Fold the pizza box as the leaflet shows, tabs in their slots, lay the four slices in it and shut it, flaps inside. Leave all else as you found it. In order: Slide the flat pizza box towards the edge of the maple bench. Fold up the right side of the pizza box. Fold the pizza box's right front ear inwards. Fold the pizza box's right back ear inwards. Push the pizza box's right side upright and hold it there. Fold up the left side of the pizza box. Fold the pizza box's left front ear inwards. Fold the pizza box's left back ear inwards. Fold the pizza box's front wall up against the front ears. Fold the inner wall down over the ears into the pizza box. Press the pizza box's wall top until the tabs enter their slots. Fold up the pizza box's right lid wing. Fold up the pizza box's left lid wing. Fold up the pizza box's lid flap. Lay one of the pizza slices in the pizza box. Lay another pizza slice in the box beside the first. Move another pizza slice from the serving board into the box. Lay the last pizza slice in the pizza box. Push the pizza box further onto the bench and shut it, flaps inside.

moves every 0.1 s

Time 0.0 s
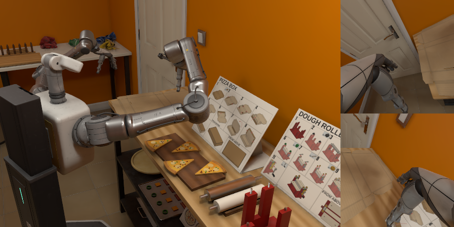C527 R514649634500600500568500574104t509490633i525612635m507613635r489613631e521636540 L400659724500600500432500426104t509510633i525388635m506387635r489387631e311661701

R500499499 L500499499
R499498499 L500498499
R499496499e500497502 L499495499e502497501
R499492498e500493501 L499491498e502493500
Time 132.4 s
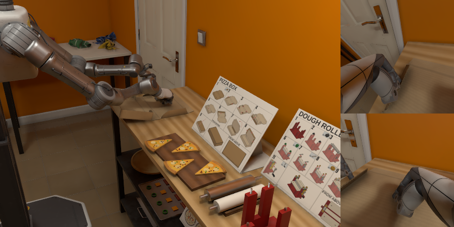C527 R487698690490588546594492534000t522547587i519546633m507547580r489543571e417643585 L471694725525594479463489408000t522452587i518446635m507453580r489457571e361646699

Ri497512504 L506512486505518501500i502511496e500498505
L504514489504517501500i502510496e501498504
Ri497513504 L502511494503511501500e501498502
R499509498i497514504 Li501506497
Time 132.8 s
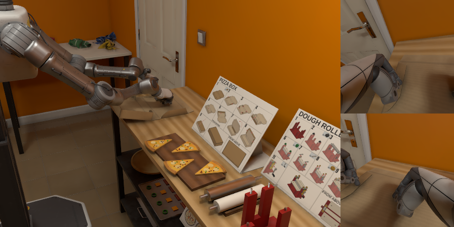C527 R486698690490588546594492534000t522548587i519547633m507547580r489543571e417642586 L473698722520596480446494416000t522454587i520454632m507453580r489457571e360646701

Ri497515504 L500503498
Li500503499
Ri497516504
Ri497514504 L499501499i500501499
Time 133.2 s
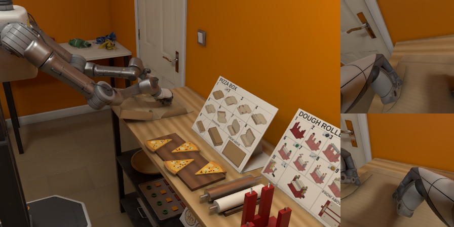C527 R486698690490588546594492535000t522547587i519548633m507547580r489543571e417642585 L473697721520596480446494416000t522454587i520454632m507453580r489457571e360645701

L498489502
Ri497515504 L497476505
Ri496518505 L497467507i500499500
R498506498 L498464505
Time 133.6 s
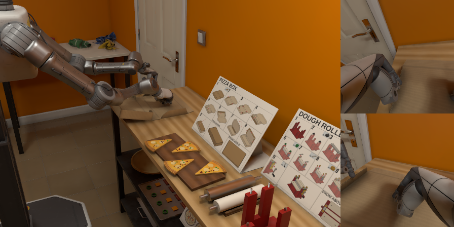C527 R486698690490588546594492535000t522547587i519548633m507547580r489543571e417642585 L472687723520596480446494416000t522454587i520454632m507453580r489457571e359645704

R496493497i496519505 L501457499498499501500i499498501
R495478496i496519504 L503454492496497502500i499497501
R493464497500499499500i498508501 L503462484492493504500i500498501e520484498
R489459497499498497500i501494499 L502475479489490506500i500498501e522481497
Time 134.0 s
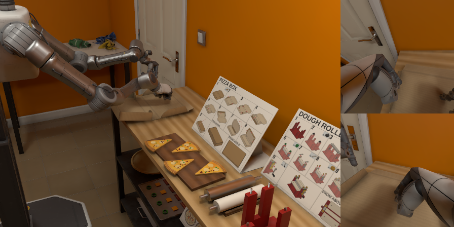C527 R485689689491589545593492535000t522548587i517563637m507547580r489543571e419643581 L473672719519594473452485414000t522453587i519452633m507453580r489457571e363641705

R484464497497495492500i502490498 L501486477487488508500e522478500
R480471499495492488500i502491498 L502492479487488508500i499498501e521478501
R480481499494491486500i501493498 L503495481487487507500i499498501e519480499
R481487500494490485500 L503496480486487507500e518480499
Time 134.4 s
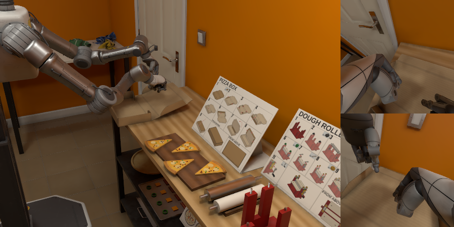C527 R478678688502592539587479545000t522548587i519552635m507547580r489543571e420643575 L474669710516590459471464411000t522453587i519449634m507453580r489457571e370634705

R481491500494490485500 L502496479486488507500e517479501
R481492500495490485500 L502496480487488507500e516480499
R481493500495490485500 L502495480487488507500e516481497
R482494500494490485500 L501496480486488507500e515483495
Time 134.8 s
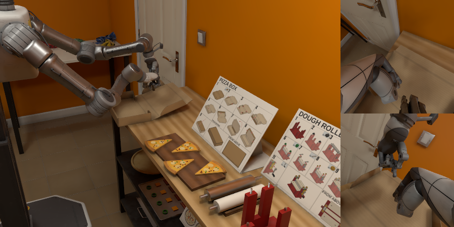C527 R471675688518593533573465559000t522548587i519551634m507547580r489543571e420644571 L476667701516582445491445417000t522453587i519450634m507453580r489457571e376627705

R482494500494490486500 L501496480486487507500e514483497
R482494500494490486500 L501496481488488506500e512483499
R482494500494490485500 L500497489493493504500e509487500
R482494500495490485500 L499498496
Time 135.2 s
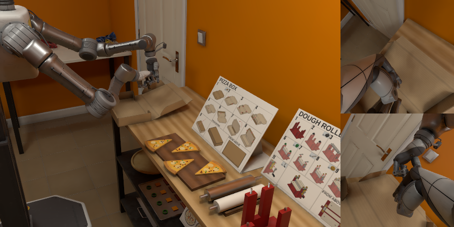C527 R465673687534590528555456571000t522548587i519551634m507547580r489543571e420644568 L477666695519574436506434425000t522453587i519450634m507453580r489457571e379622705

R482495500495490485500e505497494 L499499499499500500500
R482495500494490485500e505495495 L499499499
R482495500494490485500e505495496
R483495500495491487500e503496496
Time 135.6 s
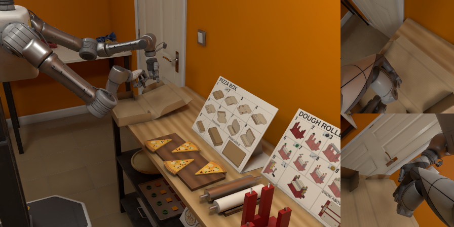C527 R458671687549583527534453581000t522548587i519551634m507547580r489543571e422643565 L477666695519574435506434426000t522453587i519450634m507453580r489457571e379622705

R489496499497494492500e503498498
hold
hold
R500500500500500500500
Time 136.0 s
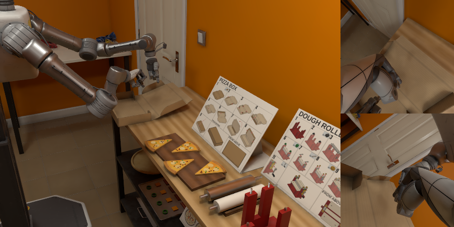C527 R457670687552581528529453583000t522548587i519551634m507547580r489543571e422643564 L477666695519574435506434426000t522453587i519450634m507453580r489457571e379622705

R499500500
hold
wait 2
L498499500
R499498499 L497499500
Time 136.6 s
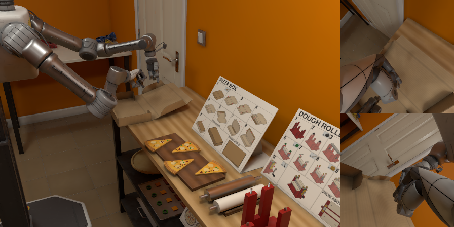C527 R457670687552581528529453583000t522548587i519551634m507547580r489543571e422643564 L477666695519574436506434425000t522453587i519450634m507453580r489457571e379622705

hold
L498498500
hold
hold
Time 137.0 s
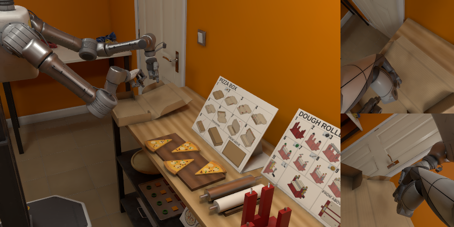C527 R457670687552581528529453583000t522548587i519551634m507547580r489543571e422643564 L477666695519574436506434426000t522453587i519450634m507453580r489457571e379623705

Re507492502
R498499500e519479502
Re527468503
Re529463505
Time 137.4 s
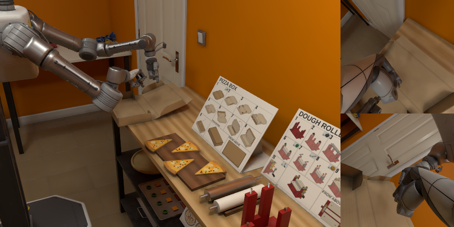C527 R456670687553580528529452583000t522548587i519551634m507547580r489543571e428636564 L477666695519574436506434426000t522453587i519450634m507453580r489457571e379623705

Re527461508
Re524462510
hold
R499499499e506489504
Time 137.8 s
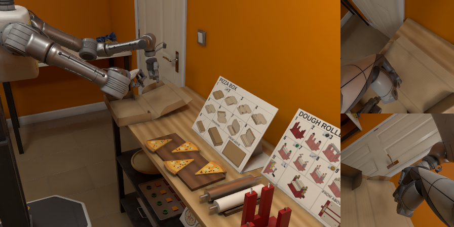C527 R456670687552581528529452583000t522548587i519551634m507547580r489543571e437622567 L477666695519574436506434426000t522453587i519450634m507453580r489457571e379623705

hold
hold
hold
B501500500
R499499500 B506501500
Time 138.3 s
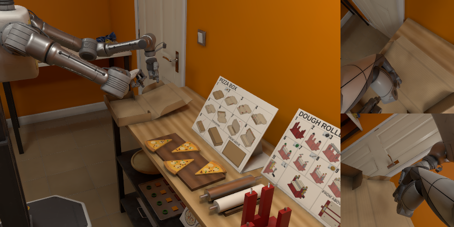C527 R456670687552581528529453583000t522548587i519551634m507547580r489543571e438621567 L477666695519574436506434425000t522453587i519450634m507453580r489457571e379623705

B514502500
B524502501
B533503502
B539504502
